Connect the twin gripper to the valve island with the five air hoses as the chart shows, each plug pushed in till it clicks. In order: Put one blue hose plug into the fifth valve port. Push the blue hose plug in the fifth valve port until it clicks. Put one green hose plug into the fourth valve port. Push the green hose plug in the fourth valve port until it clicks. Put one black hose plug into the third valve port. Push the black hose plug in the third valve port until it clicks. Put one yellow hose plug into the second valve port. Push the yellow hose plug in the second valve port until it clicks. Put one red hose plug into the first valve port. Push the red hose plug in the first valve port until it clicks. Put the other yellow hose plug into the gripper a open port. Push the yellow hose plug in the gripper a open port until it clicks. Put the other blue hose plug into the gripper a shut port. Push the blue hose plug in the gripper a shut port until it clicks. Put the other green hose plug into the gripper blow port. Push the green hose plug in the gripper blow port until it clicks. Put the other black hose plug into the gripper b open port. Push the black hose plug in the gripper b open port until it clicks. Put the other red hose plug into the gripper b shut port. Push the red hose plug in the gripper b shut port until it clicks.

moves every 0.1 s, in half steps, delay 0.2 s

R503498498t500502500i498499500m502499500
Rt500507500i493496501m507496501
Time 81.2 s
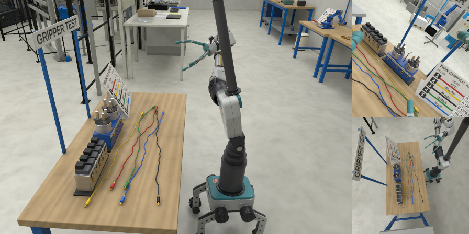C529 R514609618410527465463501593175t500404700i583548700m417548700e583618726

Rt500525505i476486506m524486506
Rt500531506i473485506m527485506
Rt500531504i473485504m527485504
Rt500526501i473485502m527485502
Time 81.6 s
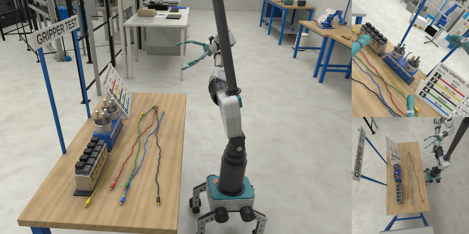C529 R514609618410527465463501593141t500422703i567538704m433538704e583618726

Rt500520499i474484500m526484500
R502498496t500516497i474485497m526485497
Rt500512496i475485495m525485495
Rt500511496i481489494m519489494
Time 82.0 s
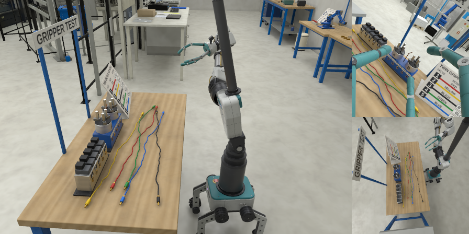C529 R514609618410527464463501593064t500457705i531518706m469518706e583619726

Rt500508497i488493496m512493496
hold
hold
hold
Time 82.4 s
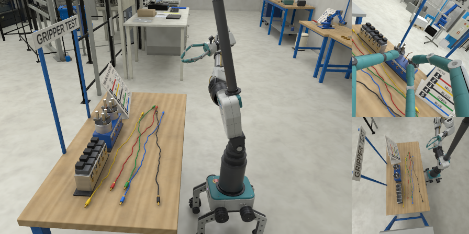C529 R514609618410527465463501593019t500471700i508505700m492505700e583618726

hold
hold
R504496495
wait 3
R503498498
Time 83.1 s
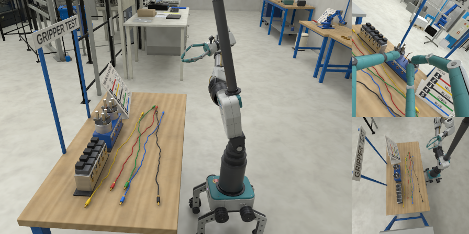C529 R514608617410527465463501593018t500471699i507504700m493504700e583618726

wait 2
B501503500
B503510500
B506522500
B509533500
B513543500
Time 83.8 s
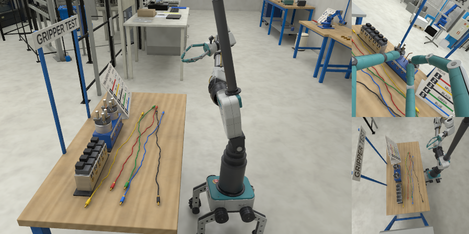C529 R514608617410527464463501593018t500471699i507504700m493504700e583618724

B515551500
B517557500
B518560501
B518562501
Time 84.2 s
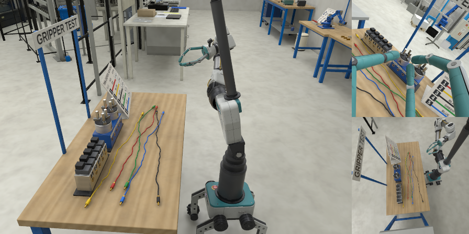C529 R509609598411527464463501593018t500471699i507504700m493504700e579615705

B518561500
B517559500
B516554500
B514547500
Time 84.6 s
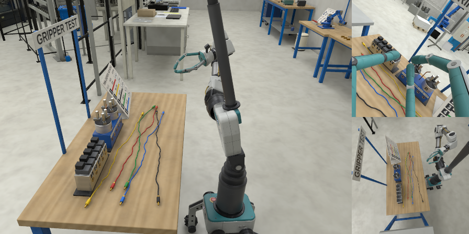C529 R503608570411527464463501593018t500471699i507504700m493504700e572617678

B511538500
B508529500
B505518500
hold
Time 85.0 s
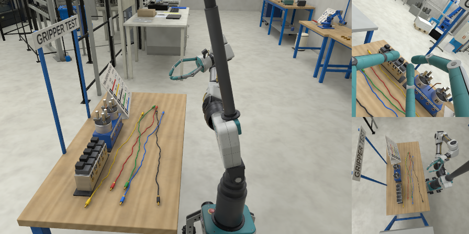C529 R497608548411527464463500593018t500471699i507504700m493504700e566619658

hold
R504498507
hold
hold
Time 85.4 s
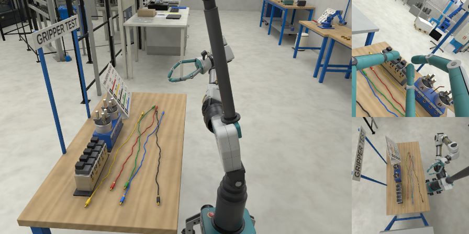C529 R497608544410527465463501593018t500471699i507504700m493504700e565619654

hold
hold
hold
hold
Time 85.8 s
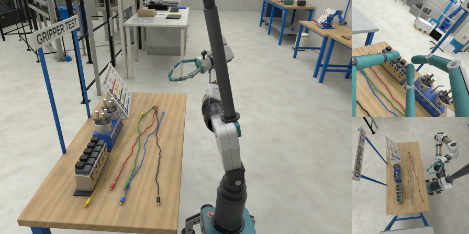C529 R497608545411527464463501593018t500471699i507504700m493504700e565618653

hold
R503496498
R505488497e509504506
R508474497e525490505
R512458497499500503500e538474503
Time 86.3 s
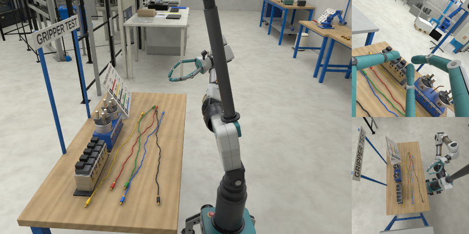C529 R497608545411527464463501593018t500471699i507504700m493504700e566618653

R512442497e543460503
R508434497e540452502
R503434498e537450502
R502440499e531450503
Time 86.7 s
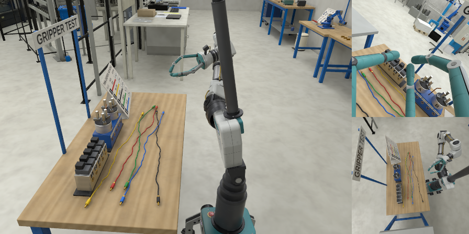C529 R498601545410526464463501593018t500471699i507504700m493504700e572613653

R502442499e528450503
R501444497e527450504
R501446497e524450503
R499446496e524450503
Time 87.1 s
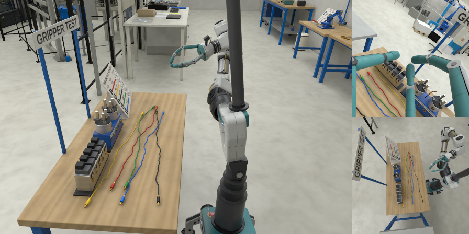C529 R498590545410526464463501593018t500471699i507504700m493504700e579602652

R501446497e521450503
R499444496e523448502
R498446497e521448503
R498452497502500499500e521450503
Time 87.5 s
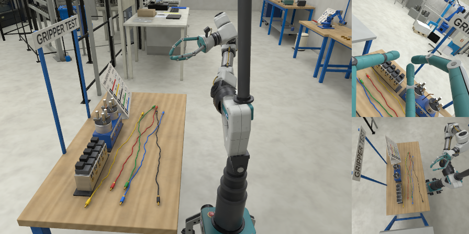C529 R498581545410526464463501593018t500471699i507504700m493504700e584592651

R496466498e518460505
Re511478505
R498492497
hold
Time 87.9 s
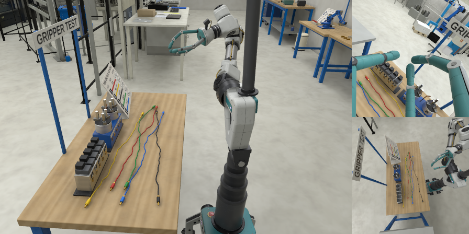C529 R497574545410527465463500593018t500471699i507504700m493504700e589580650

hold
hold
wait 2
R498496501497500499500
R494492509
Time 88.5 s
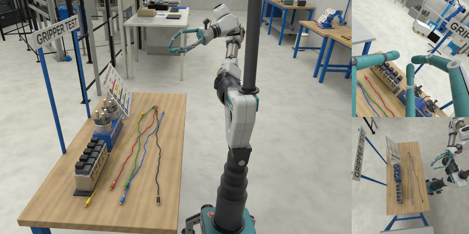C529 R497574545410527464463500593018t500471699i507504700m493504700e589579650

R485490517494500499500e486534522
R476488528492500498500e482544527
R467486537486500497500e473554532
R459488547483498497500e467566537
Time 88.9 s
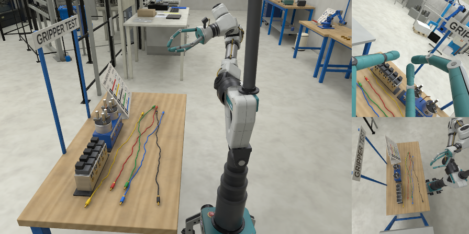C529 R495573547411527464463503593018t500471699i507504700m493504700e588581651

R451492552482498495500e459574539
R442498558481498493500e451584542
R430506561480496492500e440592540
R419520559480494492500e431600537
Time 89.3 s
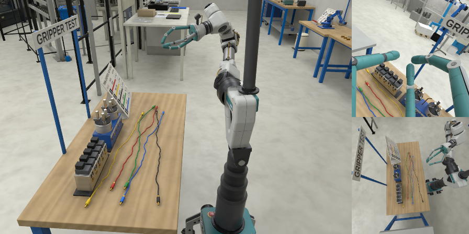C529 R488571555412525460462513592018t500471699i507504700m493504700e584589656

R408532554481492489500e421604533
R402548544482492488500e410608527
R395564529484488487500e398610517
R388582509487486484500e389616507
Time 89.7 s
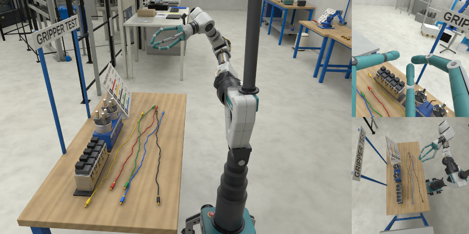C529 R474575565415525453459526588018t500471699i507504700m493504700e574603662

R385596485489482483500e374612498
R383610458493480483500e366606483
R385620432499476484500e374594473
R393632408507474486500e382574463
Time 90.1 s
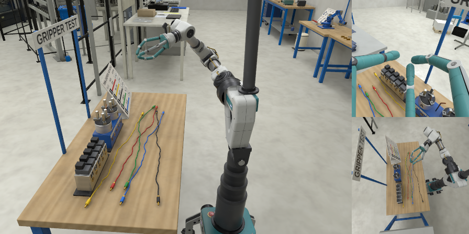C529 R453593566424529442454538580018t500471699i507504700m493504700e550626663

R405644390514470488500e388564454
R419652371519468489500e391554448
R435658356524464493500e392548439
R456658344528462496500e391538431
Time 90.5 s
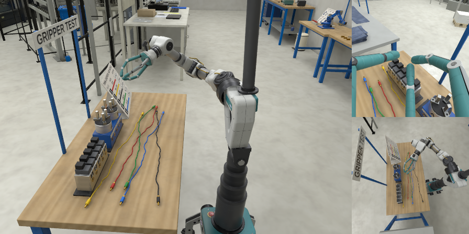C529 R438614552435537433445538574018t500471699i507504700m493504700e533636658

R476660338531460499500e397532424
R492656340534460501500e401524419
R507652344535460503500e407514418
R521648354535460506500e416508417
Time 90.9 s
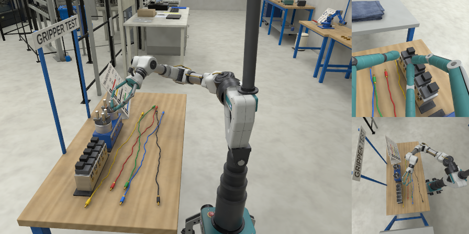C529 R431643526452550428430528565018t500471699i507504700m493504700e513643646

R530642367536460507500e423502417
R535632386535462510500e434496422
R537620401534464511500e441492426
R537610418531466511500e449490431
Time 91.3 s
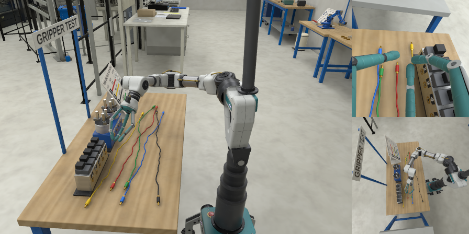C529 R434669502468564430415514551018t500471699i507504700m493504700e497645631

R535598433530470509500e456490438
R532584447526474509500e465490447
R528568460523478509500e473490456
R523552470517482508500e480492466
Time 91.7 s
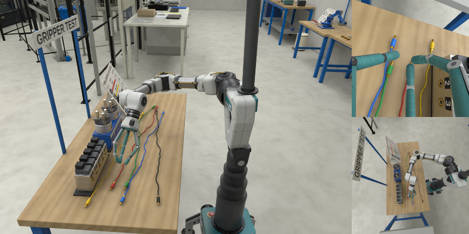C529 R441689488477574437406501535018t500471699i507504700m493504700e487643618

R516536480513488506500e486494476
R509522489509492503500e493498486
Re497502492
R505502497
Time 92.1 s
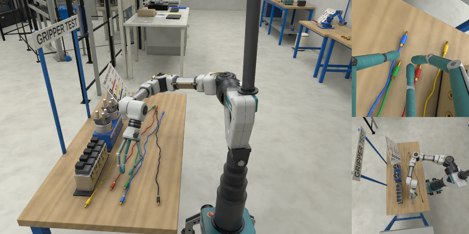C529 R444698484480579443403494525018t500471699i507504700m493504700e483642611

R503500498500500500500
hold
hold
R501506487
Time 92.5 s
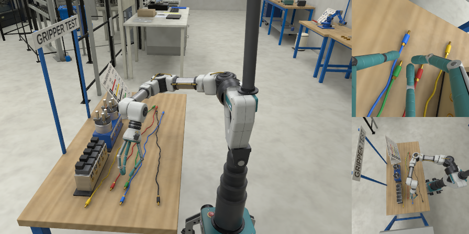C529 R445699484480580443403493524018t500471699i507504700m493504700e483642610

R499514477
R497530456
R493540440
R491550429
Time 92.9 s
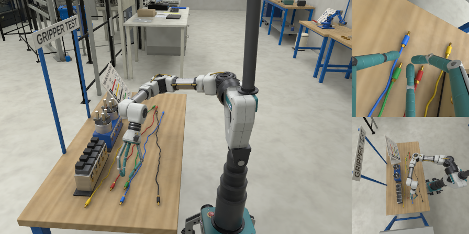C529 R444702481480580443403493524018t500471699i507504700m493504700e481643607

R490554427500502500500
R493556440
R496552455
R497544473
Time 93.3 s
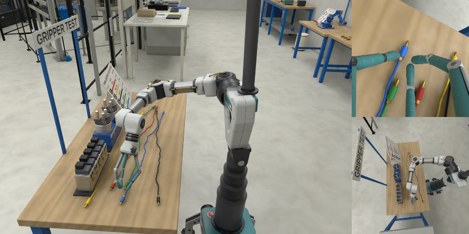C529 R442710470480580443403494524018t500471699i507504700m493504700e479647599

R500536486
R501526494
R502520496
R503512498
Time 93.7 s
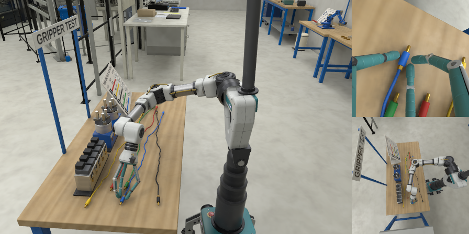C529 R442717466480580443403494525018t500471699i507504700m493504700e478651593

hold
Rm499500500
R502500499m497501501
Rm496501501
Rt500499500m495501502
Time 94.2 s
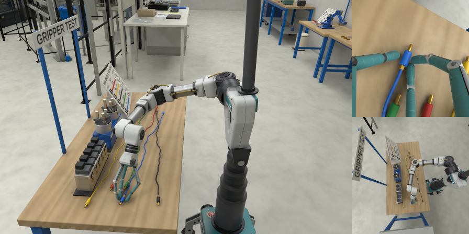C529 R442719466480580443403493525017t500472699i507504700m494504699e479653592

R502502499m493501502
R502504499m492501502
R502506499m491501503
Rm490501503
Rm489502504
Rt500501501m487502504
Rm486502505
Rm485502505
Rt500504499i497499500m502499500
Rt500507499i495497500m504497500
Rm504497500
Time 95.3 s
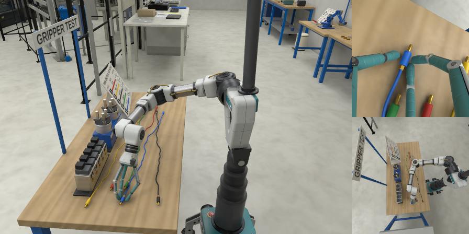C529 R442719466480580443403493525017t500472700i507504700m493504700e479653592

hold
Rt500500501m501499500
Rt500516495i477488489m521488490
Rt500533486i458477473m539477474
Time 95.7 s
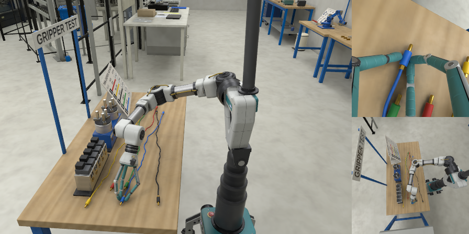C529 R442720466480580443403494525010t500476699i506502701m496503700e479653592

Rt500545478i446471458m552470459
Rt500542480
Rt500540482
hold
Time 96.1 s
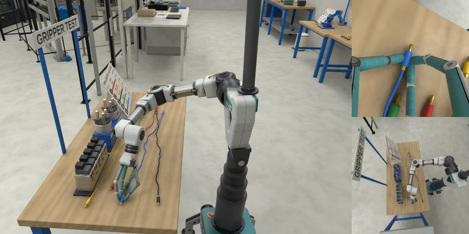C529 R442720466480580443403494525004t500481697i504501700m498502699e479653592

hold
R502486499501502502500
R502468499501504502500e494478502
R502436499500508500500t500537484i450472463m547471464e490460507
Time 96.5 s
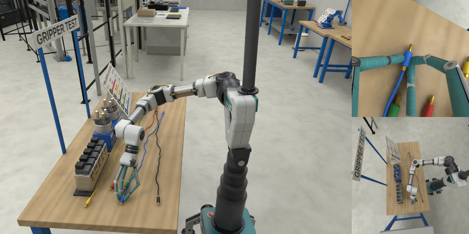C529 R442720466480580443403493525004t500482697i504502700m498503699e479653592

R502414503500512500500t500529489i458476472m540476473
R504410517500518500500t500527490i460478474m537477475
R504424531500526500500
R504450545500534500500
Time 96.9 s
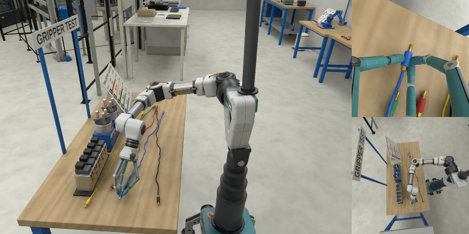C529 R441710466477580444405493530005t500481697i504502700m498503699e477648593

R503470555500540500500
R502486564500546500500
R502492571500548500500t500532487i455475469m542474470
R501496574500548500500t500536485i451472464m547472465
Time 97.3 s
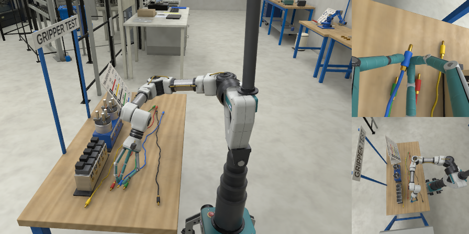C529 R441702475466580450413493548005t500481697i504502700m498503699e478641598

R500496577501548502500t500540482i447470459m551469460
R500498577501548502500
R499498575501548502500
R499498575500548500500
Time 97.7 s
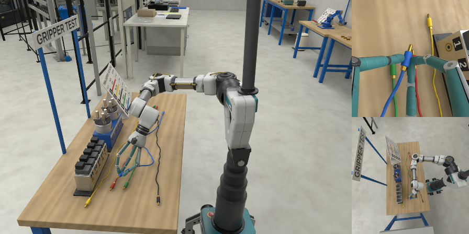C529 R440701488453579461430494571004t500482697i504502700m498503699e480640605

R499498575500548500500
R499496575500548500500
R499496575500548500500
R499496575502548499500
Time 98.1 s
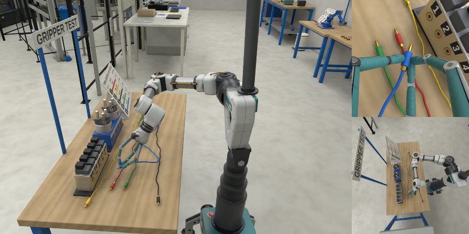C529 R439701503444579475452494588004t500482697i504502700m498503699e482640609

R499498575503548501500t500537484i450472463m547471464
R497498574503548501500t500529489i457476472m540475473
R497498572501548502500i459477473m539476474
R496496563500546500500t500527490i460478474m537477475
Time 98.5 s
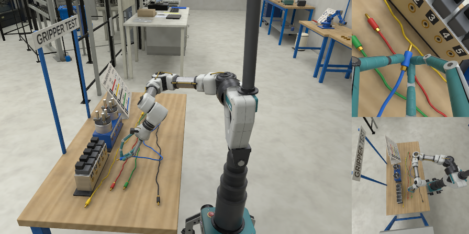C529 R438701517440579491478494597005t500482697i504502700m498503699e483640612

R497498553500544500500
R491500544500540500500
R487504538501536502500
R485506524501528502500
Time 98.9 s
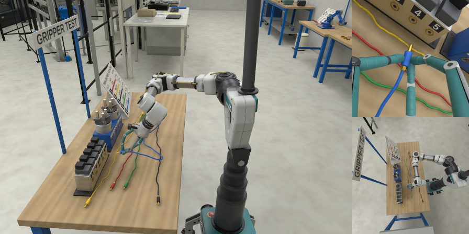C529 R437701529439579507505494600005t500481697i504502700m498503699e483641612

R486506512501520502500
R492504503
R497502499
R502500499500502500500
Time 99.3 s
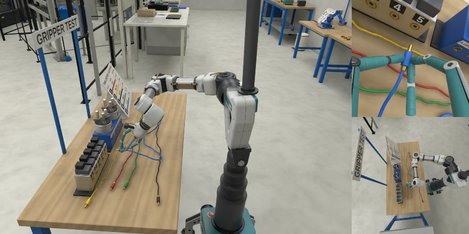C529 R434702534441579517520494598005t500481697i504502700m498503699e483642610

hold
hold
hold
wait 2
R493502497
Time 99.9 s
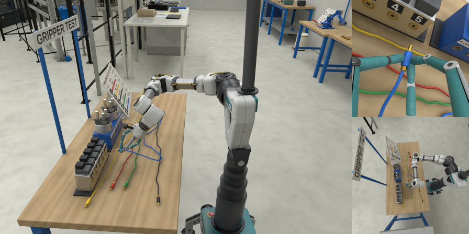C529 R434703534441579518522494597005t500481697i504502700m498503699e482642610

R482508498
R468518499
R460522501
R460522501
R466516499
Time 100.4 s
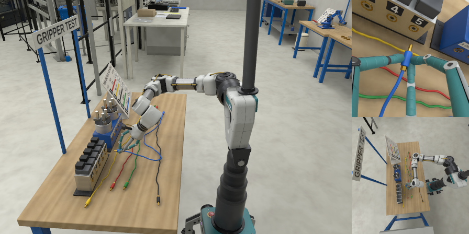C529 R431704534441579518522494597005t500481697i504502700m498503699e482643609

hold
R492502498
hold
hold
